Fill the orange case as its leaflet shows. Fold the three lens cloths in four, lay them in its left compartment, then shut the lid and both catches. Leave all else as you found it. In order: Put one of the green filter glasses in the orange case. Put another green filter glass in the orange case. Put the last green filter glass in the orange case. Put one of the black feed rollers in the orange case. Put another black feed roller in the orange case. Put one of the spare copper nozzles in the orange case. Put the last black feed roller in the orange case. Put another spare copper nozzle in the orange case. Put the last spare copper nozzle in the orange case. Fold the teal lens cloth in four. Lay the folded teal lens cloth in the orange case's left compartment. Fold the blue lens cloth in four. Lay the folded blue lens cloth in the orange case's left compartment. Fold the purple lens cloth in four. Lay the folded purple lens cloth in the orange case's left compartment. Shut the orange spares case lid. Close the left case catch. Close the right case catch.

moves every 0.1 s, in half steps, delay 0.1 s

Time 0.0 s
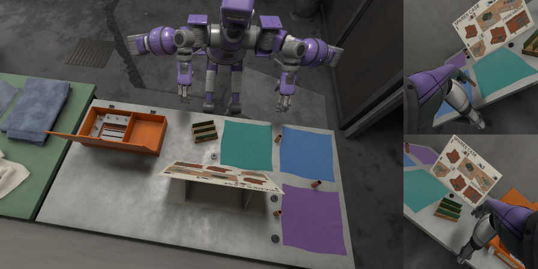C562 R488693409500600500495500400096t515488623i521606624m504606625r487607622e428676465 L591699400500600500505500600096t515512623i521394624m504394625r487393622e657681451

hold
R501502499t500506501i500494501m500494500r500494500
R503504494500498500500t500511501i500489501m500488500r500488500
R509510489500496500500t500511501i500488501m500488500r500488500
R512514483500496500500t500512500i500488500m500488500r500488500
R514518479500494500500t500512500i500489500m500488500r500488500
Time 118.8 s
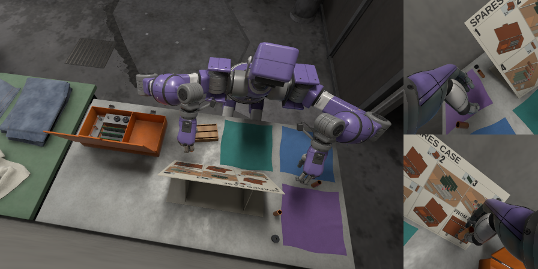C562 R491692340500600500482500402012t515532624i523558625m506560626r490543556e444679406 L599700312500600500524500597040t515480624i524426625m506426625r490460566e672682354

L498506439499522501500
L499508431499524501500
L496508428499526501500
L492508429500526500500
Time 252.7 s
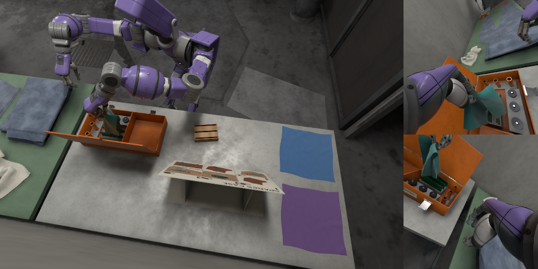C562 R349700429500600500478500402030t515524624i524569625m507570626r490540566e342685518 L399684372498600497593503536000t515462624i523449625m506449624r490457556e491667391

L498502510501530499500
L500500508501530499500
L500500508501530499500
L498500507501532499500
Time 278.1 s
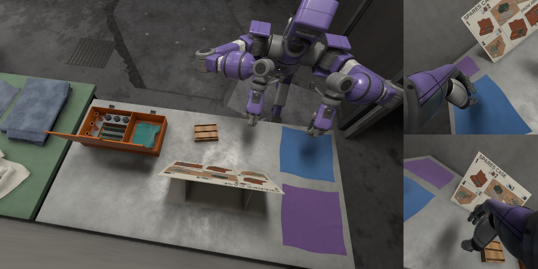C562 R561700376500600500474500404049t515515624i524579625m507579626r490540566e508679441 L622700359500600500526500596008t515465625i524442625m506442625r490460566e698675389

B491530506
B491529506
B492527505
B493525505
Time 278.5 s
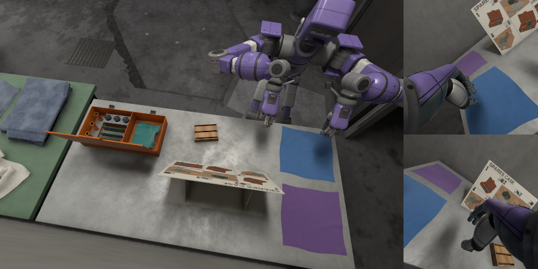C562 R577700375500600500475500403049t515515624i524579625m507579626r490540566e523679439 L637700360500600500525500597008t515465625i524442625m506442625r490460566e714675390

B493523505
B493522505
B494521504
B495519504
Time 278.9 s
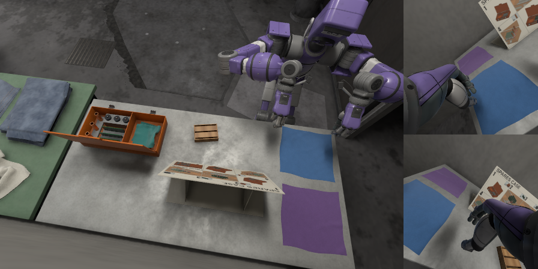C562 R588700374500600500477500403049t515515624i524579625m507579626r490540566e534679438 L649700360500600500523500597008t515465625i524442625m506442625r490460566e726675392

B495517503
B495515503
B496513503
B497511503
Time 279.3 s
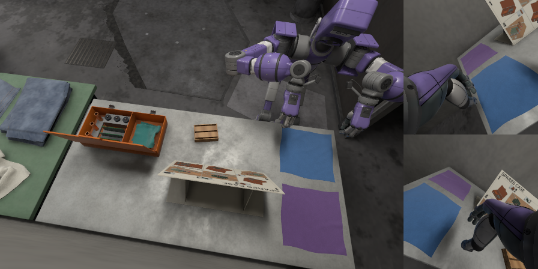C562 R597700374500600500478500403049t515515624i524579625m507579626r490540566e542679437 L658700360500600500522500597008t515465625i524442625m506442625r490460566e734675393

B498509502
B498507501
B498505501
hold
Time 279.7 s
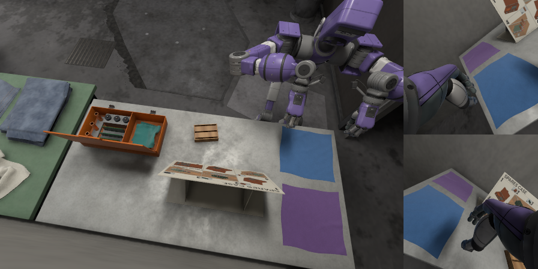C562 R601700374500600500478500402049t515515624i524579625m507579626r490540566e547679437 L662700360500600500522500598008t515465625i524442625m506442625r490460566e739675394

hold
hold
hold
hold
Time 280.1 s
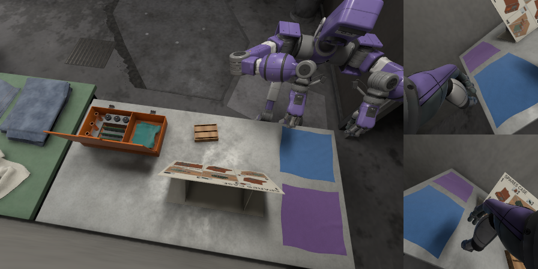C562 R601700374500600500478500402049t515515624i524579625m507579626r490540566e548679437 L663700361500600500522500598008t515465625i524442625m506442625r490460566e740675394

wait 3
R502510490 L496510490t500503500i500497500m500497500
R505524476 L491524478t500509500i500491500m500491500
R509540459 L484540465t500514500i500486500m500486500
R509550448 L481552455t500517500i500483500m500483500
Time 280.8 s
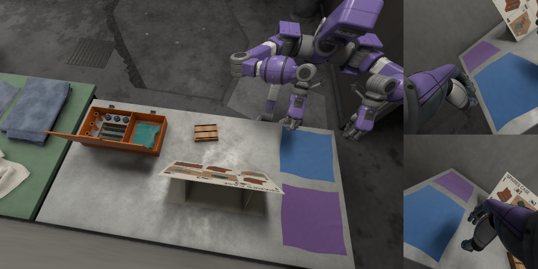C562 R602703371500600500478500402049t515515624i524579625m507579626r490540566e548680436 L662703358500600500522500598019t515470625i524436625m506436625r490460566e739676393

R509558442 L478558450t500513500i500487500m500487500
R511558444 L478558450
R511560449 L481560455
R507564458 L485564463e488526492
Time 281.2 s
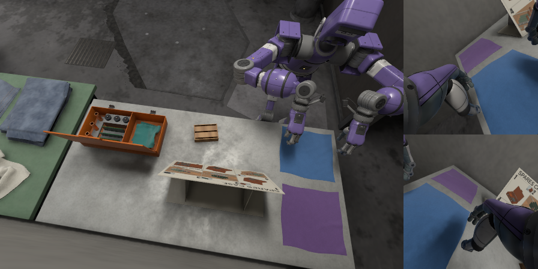C562 R605715359500600501478501402049t515515624i524579625m507579626r490541566e552685430 L657715347500600501522499598049t515485625i524421625m506421625r490460566e735682390

R504568472 L490568477
R501572486 L496570490
R502558496 L500558497
R500542500 L500540500
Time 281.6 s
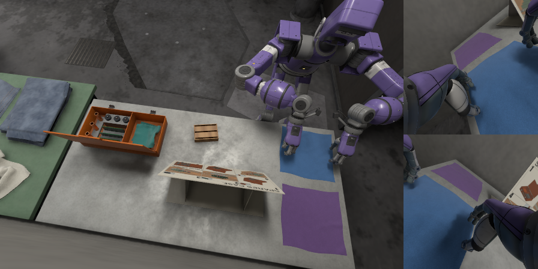C562 R605730354500600500478500402049t515515624i524579625m507579626r490541566e554692428 L655729343500600500522500598050t515485625i524421625m506421625r490460566e733689389

R500522500 L500522500
R500508500
hold
hold
hold
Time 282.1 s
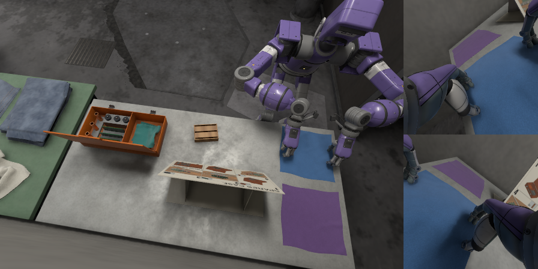C562 R605733354500600500478500402049t515515624i524579625m507579626r490541566e554695428 L655733343500600500522500598050t515485625i524421625m506421625r490460566e733692389

R500502500 L500502500
R500506500 L500506500
R500508500 L500508500
R500506500 L500506500
R500508500 L500508500
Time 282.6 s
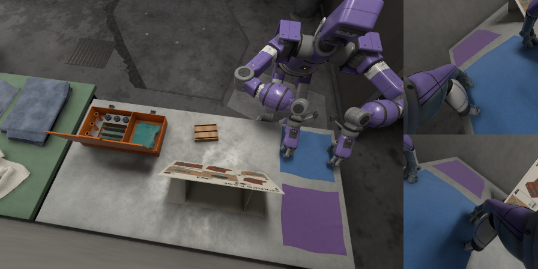C562 R605734354500600500478500402049t515515624i524579625m507579625r490540566e554695428 L655734343500600500522500598050t515485625i524421625m506421625r490460566e733692389

Rm499501500
hold
Lt500501500m500500501
R499508501
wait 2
Rt500503500i500497500m500498500 Lt500497500i500503500m500503500
Rt500505500i500495500m500496500 Lt500495500i500505500m500505500
Li500505500
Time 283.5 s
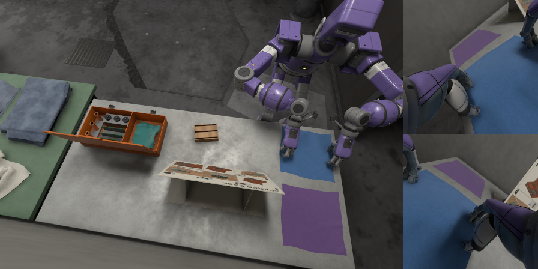C562 R605734354500600500478500402048t515515624i524578625m506579625r490540566e554695428 L655734343499600500522501598048t515485625i524422625m506422625r490460566e733692389

Ri500495500m500496500 Lt500495500i500505500m500505500
Rt500504500i500495500m500496500 Lt500495500i500505500m500505500
Rt500504500i500495500m500496500 Li500505500
Rt500504500i500495500m500496500 Lt500495500i500505500m500505500
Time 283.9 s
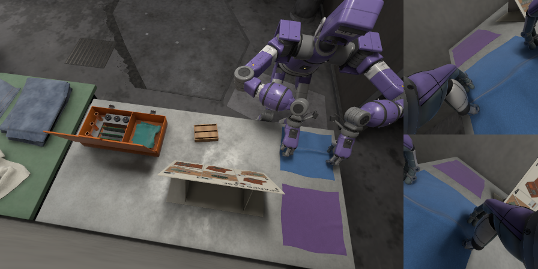C562 R605734354500600500478500402039t515519624i524572625m506573625r490541566e554695428 L655734343499600500522500598038t515481625i524429625m506429625r490460566e733692389

Rt500504500i500495500m500496500 Lt500495500i500505500m500504500
Rt500504500i500495500m500496500 Lt500495500i500505500m500504500
Rt500504500i500495500m500496500 Lt500494500i500505500m500504500
Rt500504500i500495500m500496500 Lt500494500i500505500m500504500
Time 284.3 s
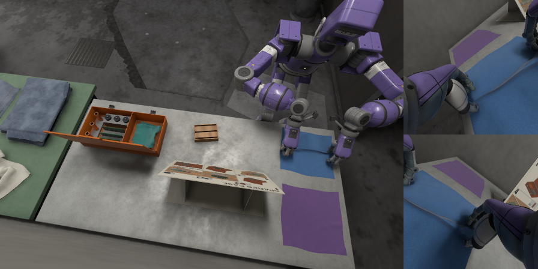C562 R605734354500600500478500402030t515523624i524566625m506568625r490540566e554695428 L655734343499600500522500598028t515477625i524435625m506434625r490460566e733692389

Rt500504500i500495500m500496500 Lt500494500i500505500m500504500
Rt500504500i500495500m500496500 Lt500494500i500505500m500504500
Rt500504500i500495500m500496500 Lt500494500i500506500m500504500
Rt500505500i500495500m500496500 Lt500494500i500506500m500504500
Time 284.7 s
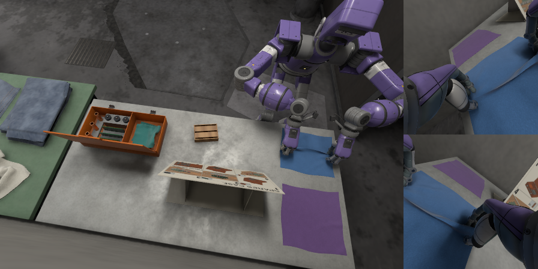C562 R605734354500600500478500402020t515526624i524560625m506563625r490540566e554695428 L655734343499600500522500598017t515472625i524441626m506439625r490460566e733692389

Rt500505500i500495500m500496500 Lt500494500i500506500m500505501
Rt500505500i500495500m500496500 Lt500494499i500506499m500505500
Rt500505500i500495500m500496500 Lt500493500i500506500m500505500
Rt500504500i500495500m500496500 Lt500494500i500506499m500505500
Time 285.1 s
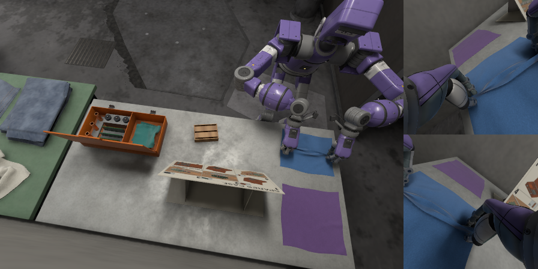C562 R605734354500600500478500402009t515532624i524554625m506558625r490540566e554695428 L655734343499600500522500598004t515465624i524448625m506445625r490460566e733692389

Rt500504500i500495499m500496500 Lt500495500m500505500
Rt500504500i500495499m500496500 Lt500494500m500505500
Rt500505500m500496500 Lt501495499i499502499m500502499
Rt500505500m500496500 Lt502482494i497508497m499507496r500500498
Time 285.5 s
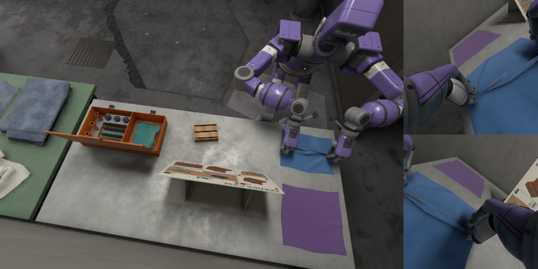C562 R605734354500600500478500402001t515536624i524550625m506554625r490541566e554695428 L655734343499600500522500598000t515464626i525449626m506449626r490460566e733692389

Rt500501500m500495500 L500510500t503470487i495515494m499513492r500500497
Rm500495500 Lt505462481i493519491m498517490
R499508499t501508497i498495498m500498498 Lm500517490r500500497
Rt502521492i496490495m499493495r500500498 Lr500500497
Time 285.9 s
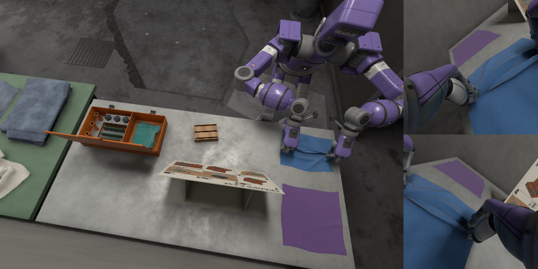C562 R606734354500600500478500402000t515535625i525549625m506549626r490541566e554695428 L655734343499600500522500598000t515460625i527451625m504450625r490460563e733692389

Rt504533486i494485493m499488492r500500497
Rt504535483i493483491m499486491 Lr500500497
Rr500500497
R496508498i493483492r500500497 Lr500499497
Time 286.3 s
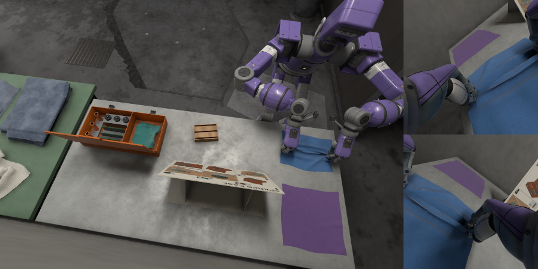C562 R606734354500600500478500402000t514539624i525548625m505550624r490541563e554695428 L655734343499600500522500598000t516460625i526450626m506450625r490460560e733692389

hold
Ri493483492r500500497 Lr500499498
Lr500499498
Ri494482491r500501497 L501510499
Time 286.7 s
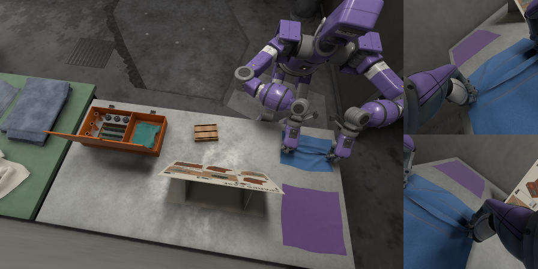C562 R606734354500600499479500402000t514539624i524549625m505549624r490541559e554695428 L655734343499600500522500598000t516460625i526450626m506449625r490458557e733692389

R496510501 Lr500499499
Rr500501498
R497508500r500501499
hold
Rr500501499 L503508500
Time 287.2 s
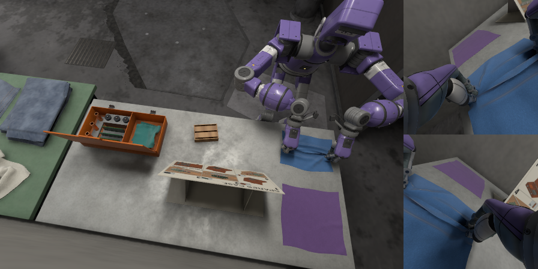C562 R606734354500600499478499402000t514540624i524549625m505550624r490543556e554696428 L655734343499600500522500598000t516460625i526450626m506449625r490457556e733693389

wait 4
L503510497
hold
hold
hold
R497502500 L503502500
R497494500 L501494499
R497480500 L501480499
R497466500 L503466500
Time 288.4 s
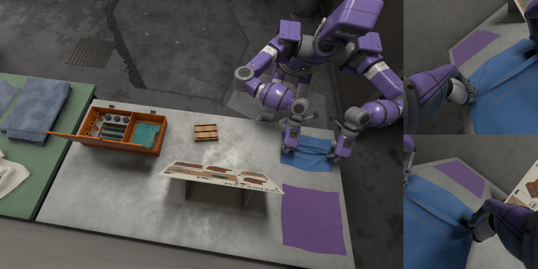C562 R606733354500600500478500402000t514540624i524549625m505549624r490543556e554695428 L655733343499600500522500598000t516460625i526450626m506449625r490457556e733692389

R497456500 L503456500
R497450500 L501450499
R497448500 L501450499
R499446499 L501448499
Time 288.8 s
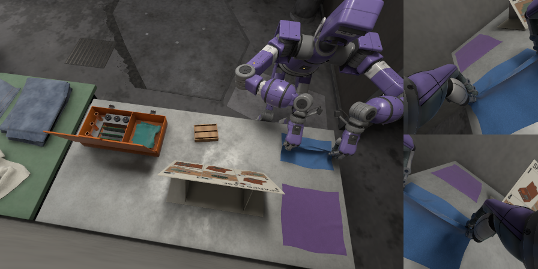C562 R606724354500600500478500402000t514540624i524549625m505549624r490543556e555691427 L655724343499600500522500598000t516460625i526450626m506449625r490457556e733689389

R499450496 L500450494e494470500
R498450491 L499450490
R496454487 L498454486
R494454481 L498454480
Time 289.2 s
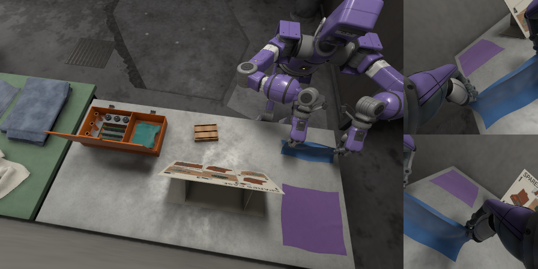C562 R605714353500600500478500402000t514540624i524549625m505549624r490543556e556686426 L654714342500600500522500598000t516460625i526450626m506449625r490457556e731683389

R494456476 L497458476
R493460474 L495460474
R493464474 L497464473
R494470476 L497470476
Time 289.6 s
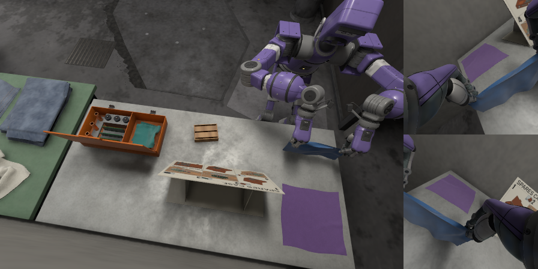C562 R604705348500600500478500402000t514540624i524549625m505549624r490543556e559682424 L653705337500600500522500598000t516460625i526450626m506449625r490457556e727679388

R494476481 L498476480
R496484487 L498484486
R497492494 L499492493
hold
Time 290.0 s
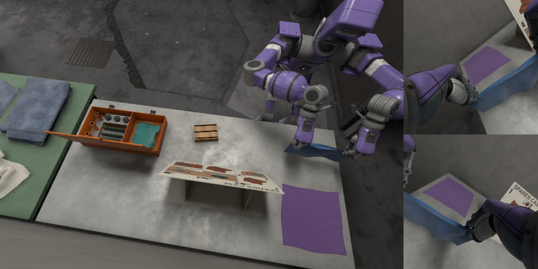C562 R604701344500600500478500402000t514540624i524549625m505549624r490543556e562679422 L652700333500600500522500598000t516460625i526450626m506449625r490457556e723677387

hold
hold
hold
hold
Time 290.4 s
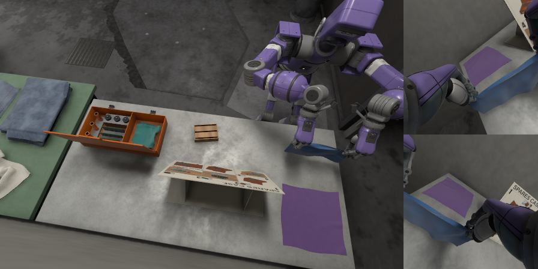C562 R604700344500600500478500402000t514540624i524549625m505549624r490543556e562679422 L652700333500600500522500598000t516460625i526450626m506449625r490457556e723677387

hold
hold
hold
R499506501499500501500 L501506501497500500500
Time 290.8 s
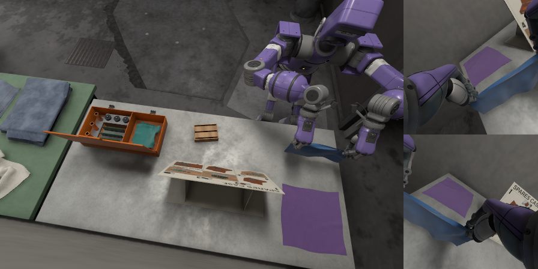C562 R604700344500600500478500402000t514540624i524549625m505549624r490543556e562679422 L652700333500600500522500598000t516460625i526450626m506449625r490457556e723677387

R497512503496500501500 L500512503
R497520506493500501500 L500522506494498500500
R495528510493500501500 L498528507493498501500
R497532514491500502500 L498532513490500501500e520514504
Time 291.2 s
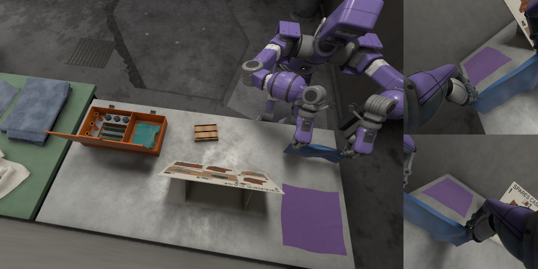C562 R603703345499600496478496402000t514540624i524549625m505549624r490543556e561680423 L652703334500600497521503598000t516460625i526450626m506449625r490457556e724678387

R498534518491500502500 L501532518490500501500e524514505
R500532524491500502500 L503532524491500502500e524516505
R503532530493500501500 L506532527491500502500e525514507
R504528531493500501500 L507526529493500501500e522514507
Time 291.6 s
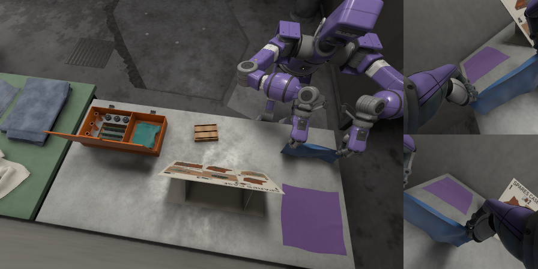C562 R603710349498599490479490403000t514540624i524549625m505549624r490543556e556685426 L652710338498599490521510597000t516460625i526450626m506449625r490457556e729681388

R504528531493500501500 L507528531493500501500e522518507
R504528531493500501500 L507528531493500501500e522518507
R506528533494500503500 L507528531493500501500e520516506
R504530534494500503500 L509528533494500503500e521514508
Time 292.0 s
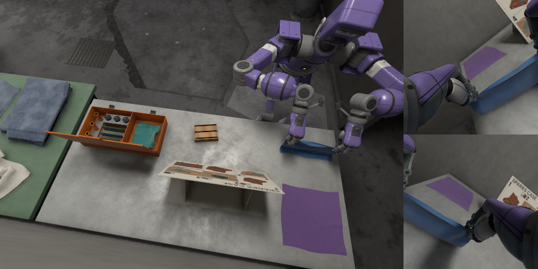C562 R605715355497599485479484404000t514540624i524549625m505549624r490543556e552688430 L653715344497599484521516596000t516460625i526450626m506449625r490457556e733684389

R506530533493500501500 L509528533494500503500
R504528531493500501500 L507528531493500501500
R504528531493500501500 L506528530493500501500
R504528531491500502500 L507528531493500501500
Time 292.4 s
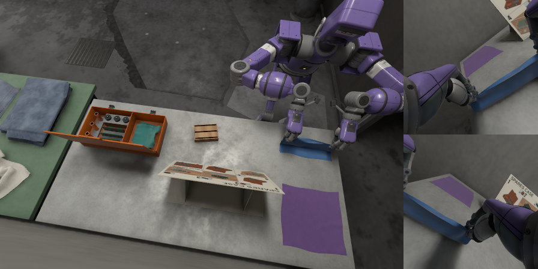C562 R606721361496598479479479405000t514540624i524549625m505549624r490543556e549691434 L655721351496598479521521595000t516460625i526450626m506449625r490457556e737688391

R506528533493500504500 L507528531493500501500
R506528533494500503500 L507528531493500501500
R504528531493500501500 L507526529493500501500
R505526528493500501500 L507526529493500501500
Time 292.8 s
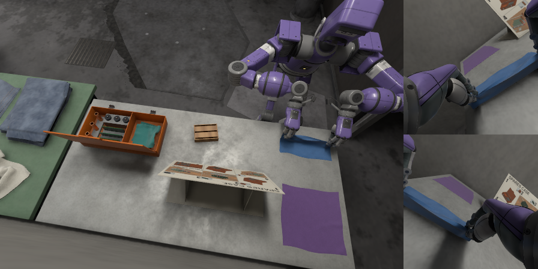C562 R607727368494596474479473406000t514539624i524549625m505549624r490543556e547695436 L656727357494596474520527594000t516460625i526450626m506449625r490457556e740692392

R503522524496500501500 L506522524494500500500
R502518520497500500500 L505518520496500501500
R501512513497500500500 L504512513
R501506507499500501500
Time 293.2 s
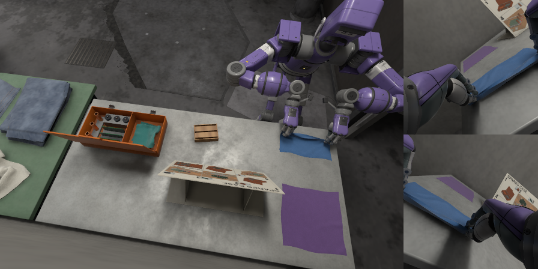C562 R608731372494595470479469407000t514539624i524549625m505549624r490543556e546698439 L657731362493595470520531593000t516460625i526450626m506450625r490457556e741695393

R500502503
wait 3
R499500501t504529486i495486493m500489493r500500501 L501500501t503469485i494515493m499513492r500500501
R500500503503500500500t502511495i499500499m501503498r500499504 L503500503501500499500t501488494i498501499m500500497r500501504e497492500
R500500506506500500500t501490500i501516501m501516501r500497507 L503500506504500499500t500511499i500486500m501484500r500501505e497490500
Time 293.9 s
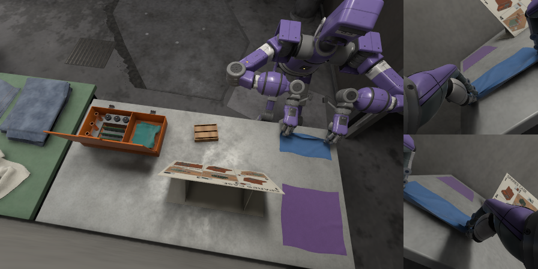C562 R608731373493595470480469407000t514540624i524549625m505549624r490543556e546699439 L657731362493595470520531593000t515460625i524449626m506450625r490457556e741696393

R500500508507500499500t501481501i501519501m501518501r500499506 L504500507506500497500t499520500i502486499m502482500r500503507
R502500511509500498500t500477502i499519500m501520502r500499506 L504500510509500498500t498524501i500481498m501478501r500502507
R504500513509500498500t500487501i499512499m500511501r500500504 L501500513509500498500t499513500i500488499m500489500r500501505
R504500513509500498500t500496500i499505499m500504500 L501500513509500498500t500504500i500495500m500496501
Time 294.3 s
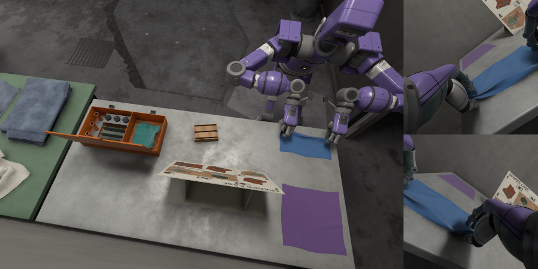C562 R608732375494596474479474406028t515525624i525568626m506568625r490541563e546698439 L658732364495596474520527594028t515475624i523433625m506432625r490460564e741694393

R504502513509500498500 L501500513509500498500
R504502513509500498500t500501500 L502500511510500499500
R502500511509500498500 L502502511510500499500t500499500
R502500511509500498500 L502502511509500498500
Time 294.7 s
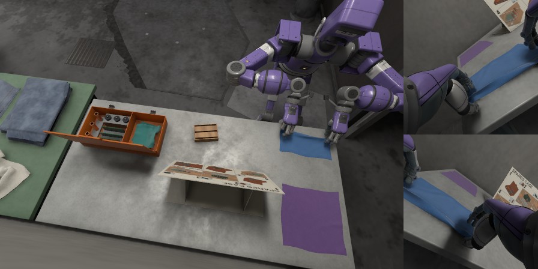C562 R609732378496598480479480404037t515521624i524573625m506572625r490541566e546697439 L658732367496598480521520596037t515479624i523428625m506428626r490460566e741693393

R502500509507500499500 L502500511506500497500
R501500507506500500500 L502500509504500499500
R501500504 L501500504504500499500
R500500503503500500500
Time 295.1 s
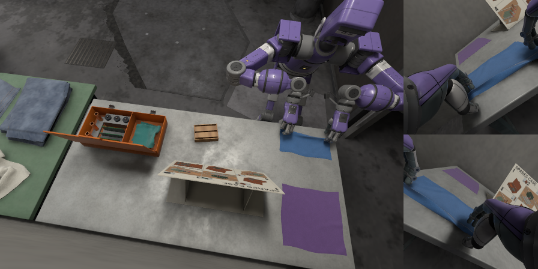C562 R609732380497599485479485403036t515521624i524573625m506572625r490541566e546696438 L659732370497599485521516597036t515479624i523428625m506428626r490460566e741693393

L499500501
R500500500
hold
hold
L500500500501502501500
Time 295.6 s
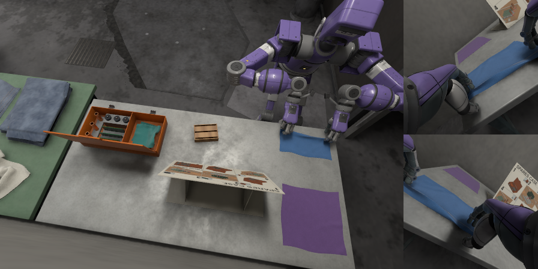C562 R609732381497599487479486403036t515521624i524573625m506572625r490541566e546696438 L659732370498599486521514597036t515479624i523428625m506428626r490460566e741693393

R501502501501500499500 L501502501503502500500
R500502503504500499500 L501502501504500499500
R500502503507500499500 L501502501507500499500
R500502503509500498500 L500502503508500500500
